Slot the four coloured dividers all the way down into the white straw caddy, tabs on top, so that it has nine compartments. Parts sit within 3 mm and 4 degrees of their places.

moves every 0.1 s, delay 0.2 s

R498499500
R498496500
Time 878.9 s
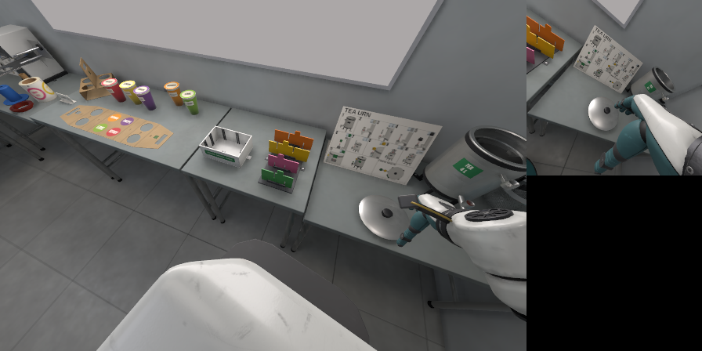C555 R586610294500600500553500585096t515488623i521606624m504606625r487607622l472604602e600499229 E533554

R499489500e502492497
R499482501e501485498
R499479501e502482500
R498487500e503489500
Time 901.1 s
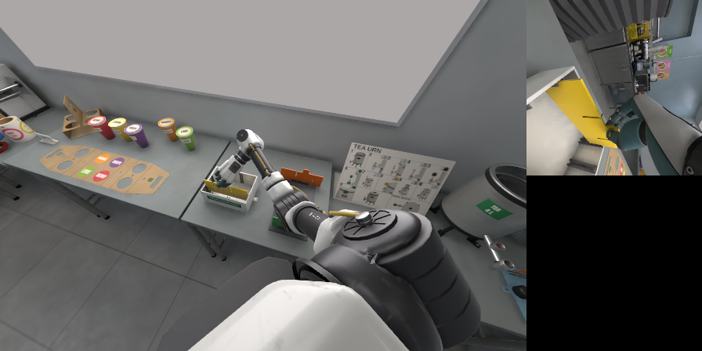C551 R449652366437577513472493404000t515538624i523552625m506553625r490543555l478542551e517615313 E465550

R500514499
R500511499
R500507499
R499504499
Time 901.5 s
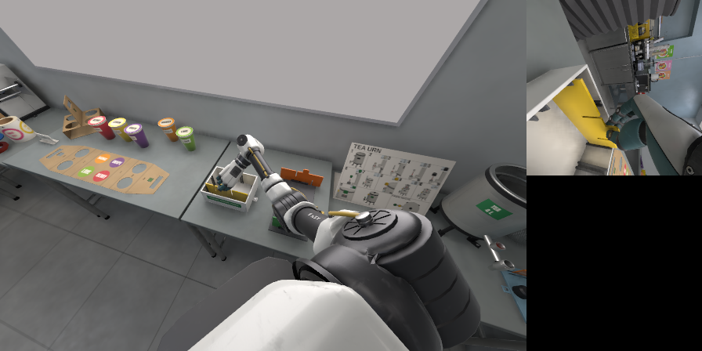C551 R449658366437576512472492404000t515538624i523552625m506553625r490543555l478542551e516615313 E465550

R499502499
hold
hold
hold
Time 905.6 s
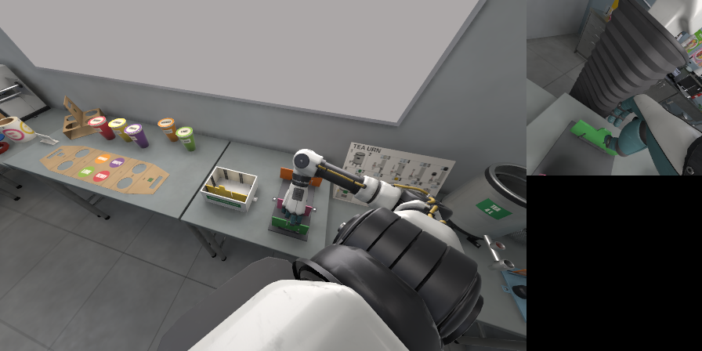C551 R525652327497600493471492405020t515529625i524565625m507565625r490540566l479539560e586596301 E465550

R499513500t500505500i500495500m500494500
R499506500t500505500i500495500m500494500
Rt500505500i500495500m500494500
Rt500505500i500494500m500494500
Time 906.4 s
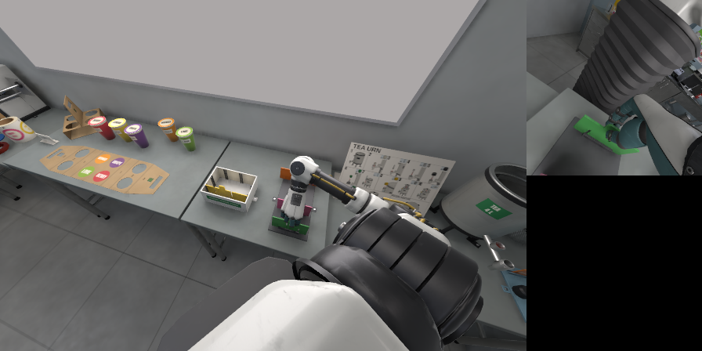C551 R525659327498600494472493404001t515538626i524554626m507553626r490540566l479539560e581605297 E465550

Ri498494497m499492496l501500497
R499495500i498493497r500500497l501501497
R499492500i499492497r500500497l501500498
R499488500l500500498
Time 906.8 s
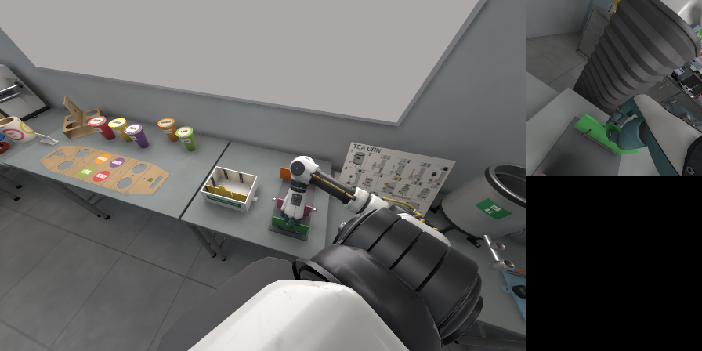C551 R525659326498600494472493404000t515540624i523554625m506554625r490540563l479539557e581605296 E465550

R499486500r500500497l500500498
R499486500
R499488499i498493497r500501497l500501498
R499493499
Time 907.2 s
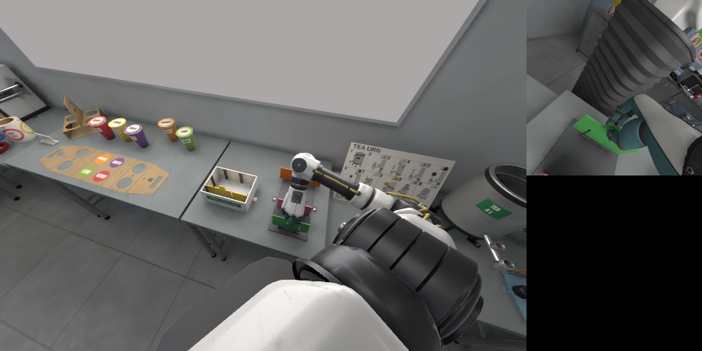C551 R525655327498600494472494404000t515540624i524554625m506554625r490540559l479540554e583601299 E465550

hold
Rr499501499l500501499
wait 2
R499491500r500501499l500501499
R499482500
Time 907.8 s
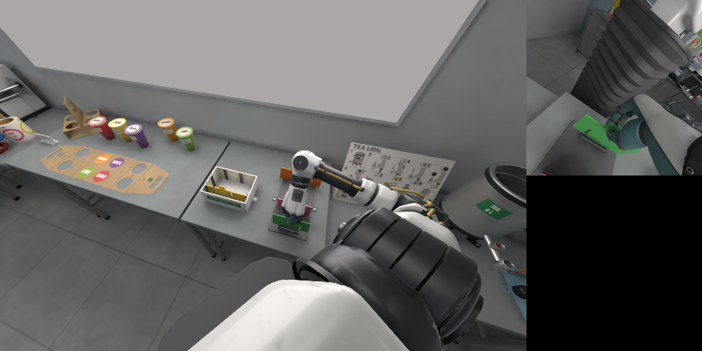C551 R525653326498600494472493404000t515540624i524554625m506554625r490541557l478541552e585598300 E465550

R497469501
R493461503500501500500
R480456511500503500500
R466460520499507500500
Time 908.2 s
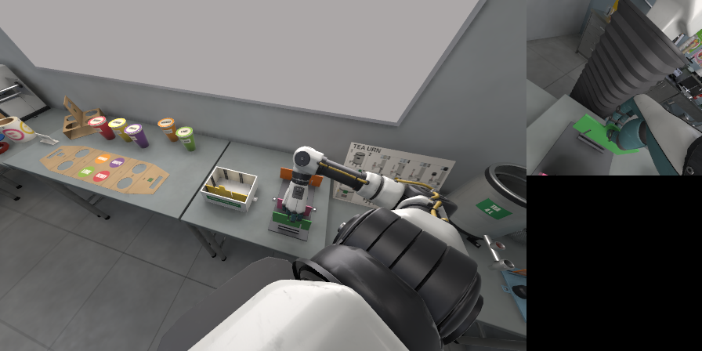C551 R524647327498600494472494404000t515540624i524554625m506554625r490542556l478542551e588591304 E465550

R453473527499515501500
R446486531500524501500
R446495531500531500500
R449498529501535500500
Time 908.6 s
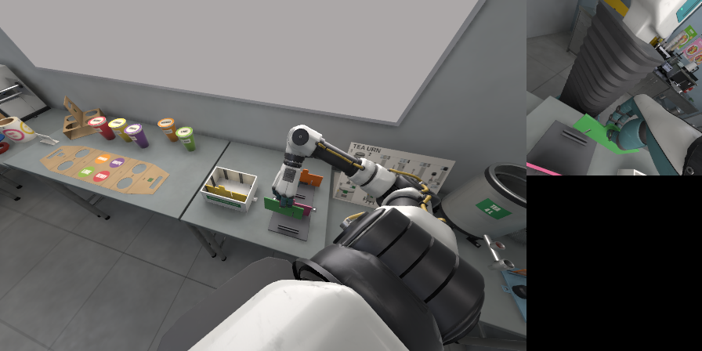C551 R513632334497600494462493408000t515540624i524554625m506554625r490542556l478542551e579595311 E465550

R451499528501536501500
R451499527501537501500
R451500528501537501500
R451500527502537500500
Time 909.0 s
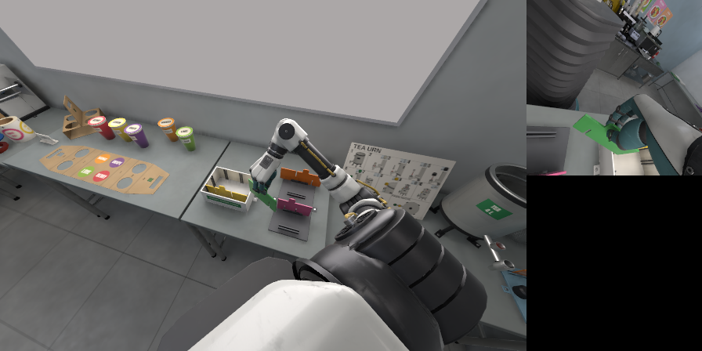C551 R493631345495600495426493433000t515540624i524554625m506554625r490542556l478542551e562609311 E465550

R451500527502537500500
R451499528502537500500
R450499529502536500500
R448500530502534500500t501515495m500491496r500501500
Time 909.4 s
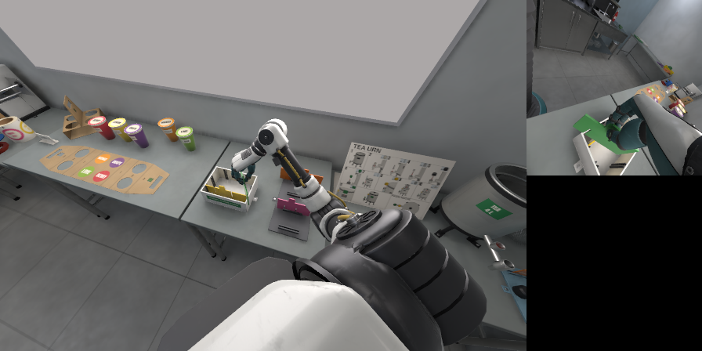C551 R473631356493600499403493477000t515540624i524554625m506554625r490542556l478542551e541619307 E465550

R449501529502526499500
R451502527502518499500
R459507523502510499500
R470513518
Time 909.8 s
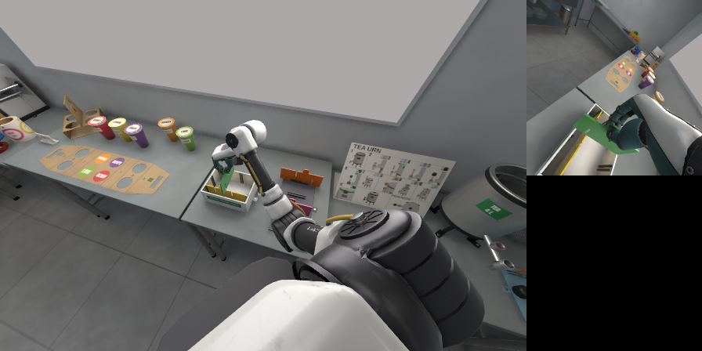C551 R454631369493600502402493521000t514540624i524554625m506553626r490543556l478542551e512621302 E465550

R484515510
R493513504
R498507500
hold
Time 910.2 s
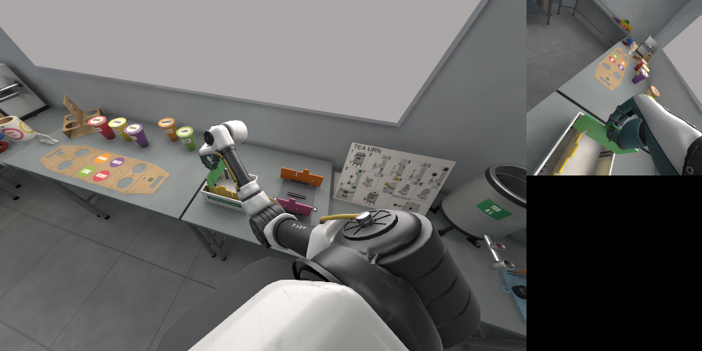C551 R441636376494600504405493529000t514540624i524554625m507554626r490543556l478542551e500617303 E465550

hold
hold
hold
hold
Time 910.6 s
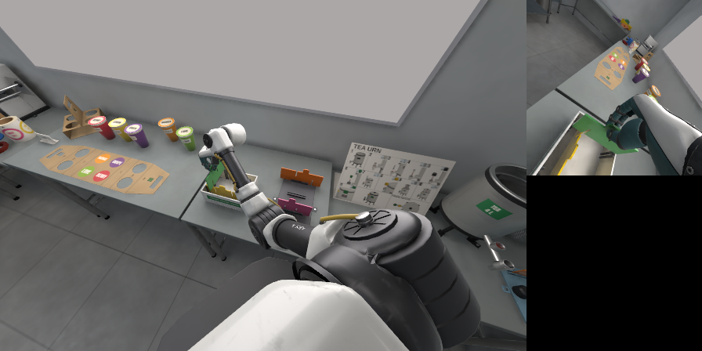C551 R440638377494600505405493529000t514540624i524554625m507554626r490543556l478542551e499617303 E465550

R501498498
hold
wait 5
R499499497501500499500
R499501496502500499500
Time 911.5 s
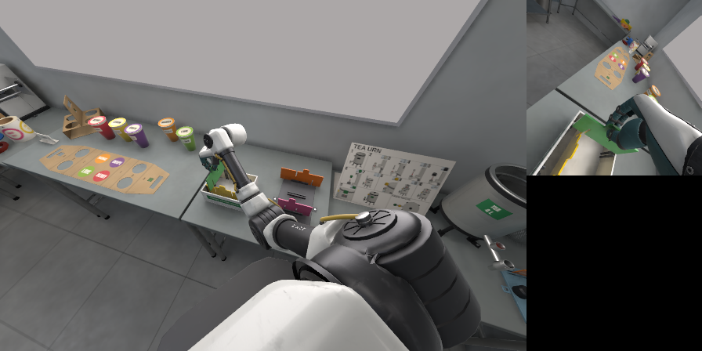C551 R440638376494600505405493529000t514540624i524554625m507554626r490543556l478542551e499617302 E465550

R499504496502499499500
R500506498
R500508499
R500508499
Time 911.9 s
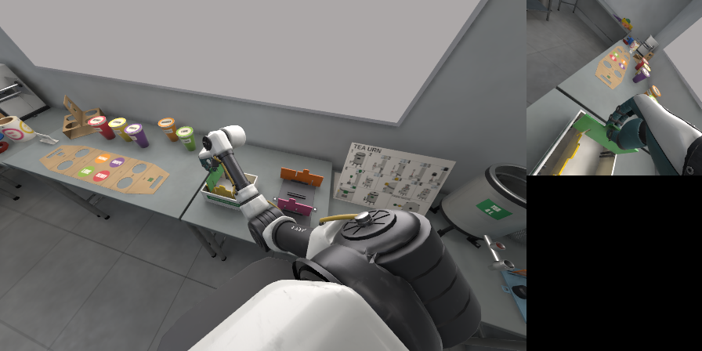C551 R440639376495600507404494528000t514540624i524554625m507554626r490543556l478542551e499617301 E465550

R500507498
R499505498
hold
R499500499
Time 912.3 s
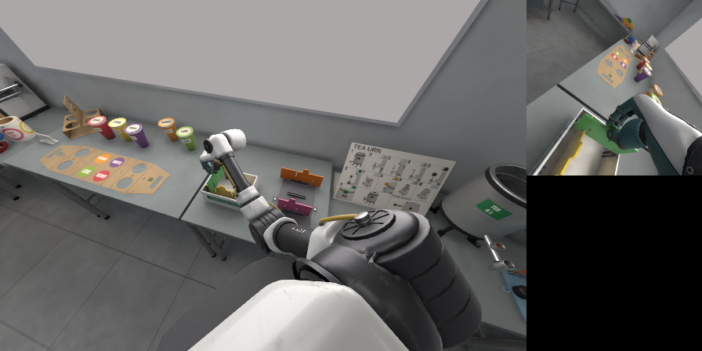C551 R440643376496600506404494528000t514540624i524554625m507553626r490543556l478542551e499618300 E465550

R500498499
hold
hold
hold
R500503499
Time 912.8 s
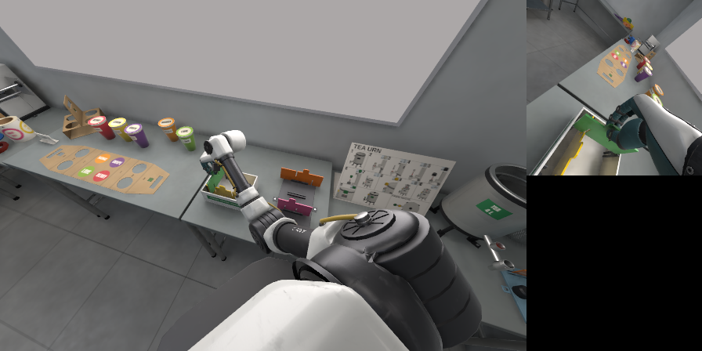C551 R440644376495600506404494528000t514540624i524554625m507554626r490543556l478542551e500618300 E465550

R500508499500501500500
R500512498
R500513498
R500513498
R500512499t501516494i499494498m499491495
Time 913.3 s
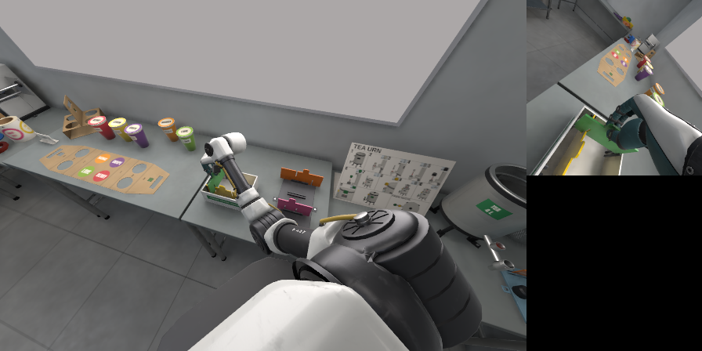C551 R440647376495600506404494529000t514540624i524554625m507554626r490543556l478542551e500619300 E465550

R500513499
R499515499
R500515499
R500514499
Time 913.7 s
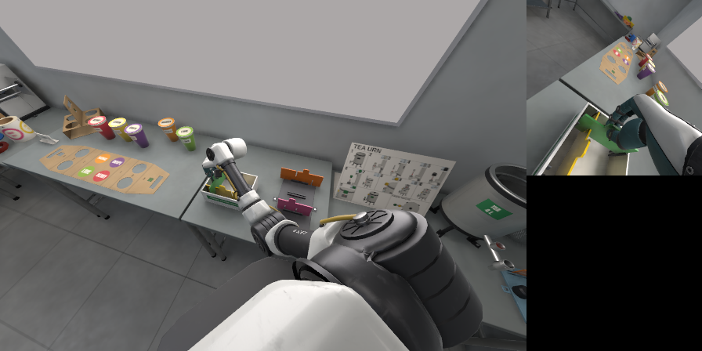C551 R440653376495600506404494529000t514540624i524554625m507553625r490543556l478542551e501620299 E465550

R500511499
R500507498
R500503498
R500502498
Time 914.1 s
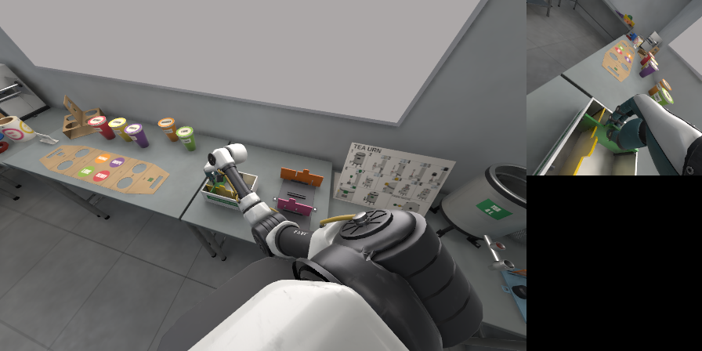C551 R440659376496600506404494529000t515540624i524554625m507553625r490543556l478542551e501620298 E465550

hold
hold
Rt501512495i498495498m499493496
R499498499t500504499i499498500m500498499
Rt500499500i500501500m500501500
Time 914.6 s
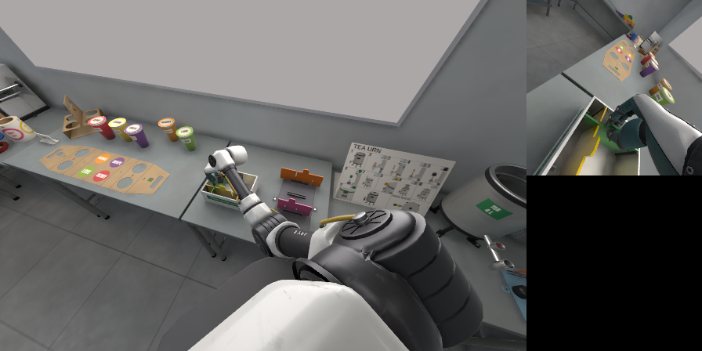C551 R440660376495600506404494529000t514540624i524554625m507554625r490543556l478542551e502620298 E465550

R500496499t500497500i501503500m500503500
R500489499t500495500i501505500m500505500
R501480499t500485500i500515500m500515500r500498503l500498503
R507468500501501500500t501488500i500512500m500512500r500497504l500499503
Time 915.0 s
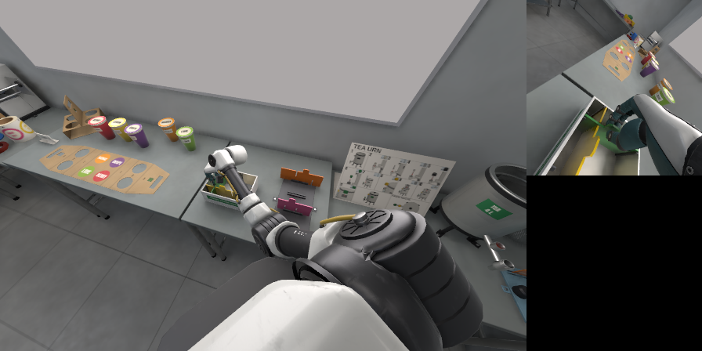C551 R440660376496600506404494529004t514537624i524556625m506556626r490543556l478542551e501620298 E465550

R517460501501503500500r500499505l501498506
R536463503504508499500t500498500r500499503l500499503
R552473504506515497500l501498503
R562485505510524494500i499500500r500500502l501499503
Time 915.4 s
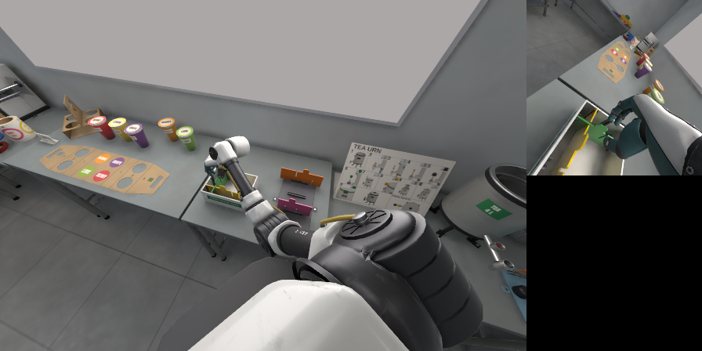C551 R445647377496600508405493532029t515525624i524569625m507569625r490541561l478540555e503620299 E465550

R563492506512531492500r500500502
R563497506513536490500r500500502
R562499507512537488500r500500502l500500501
R562500508511537486500r500500502
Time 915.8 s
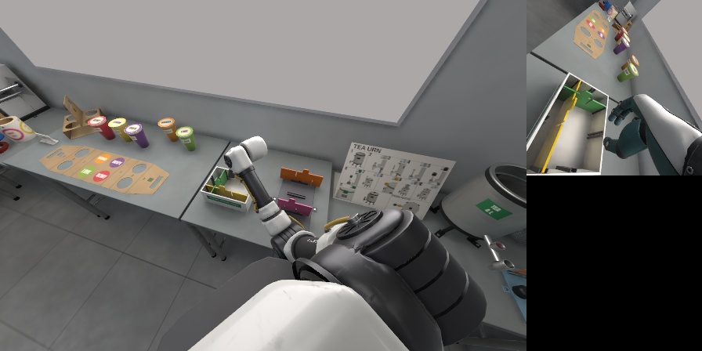C551 R469642380508597521421494561029t515525625i523569625m507569625r490540563l479539559e515627293 E465550

R562500509510538485500r500500502
R563501510508538483500
R563501511506538482500
R562502512503537482500
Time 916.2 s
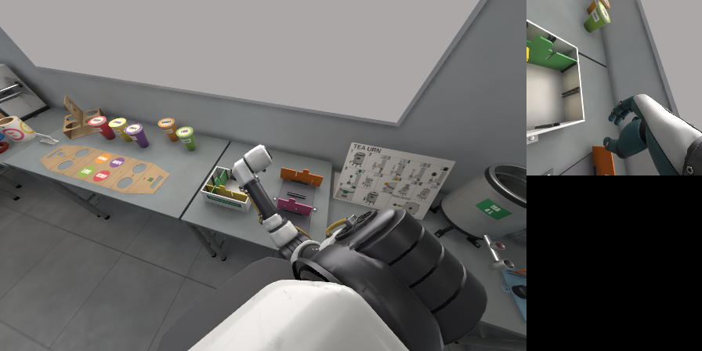C551 R495642384537590522460494592029t515525625i523569625m506569625r490540566l479539559e520630286 E465550

R562503512502536482500
R562506511500532484500
R561509510499526487500
R552511508499517492500
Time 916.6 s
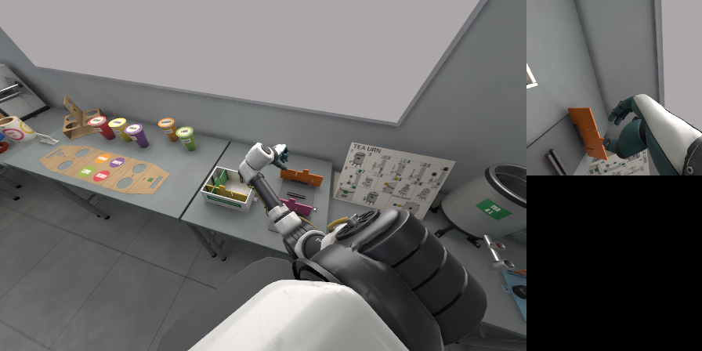C551 R521643388563578501507493600029t515525625i523569625m506569625r490540566l479539559e524627294 E465550

R542512506499510495500
R529510503
R518508501500502499500
R508504499
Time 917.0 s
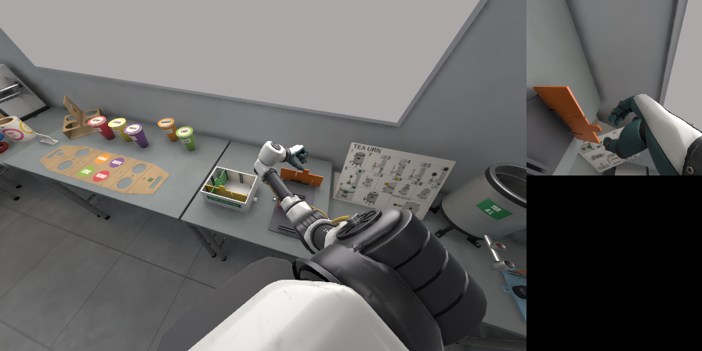C551 R541648391569571485528493596029t515525625i523569625m506569625r490540566l479539559e531624301 E465550

hold
hold
hold
hold
hold
